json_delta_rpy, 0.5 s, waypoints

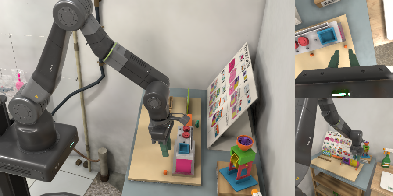R 562 -10 127, 18 2 -98, 0 -100 -2, 26. Base. Camera 803 -1018 1090, -24 78 -58, 95 30 0

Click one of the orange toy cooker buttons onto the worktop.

{"arm": {"position": {"x": -4.6, "y": -5.0, "z": -59.6}, "rotation": {"roll": -1.0, "pitch": -1.3, "yaw": 10.8}}}
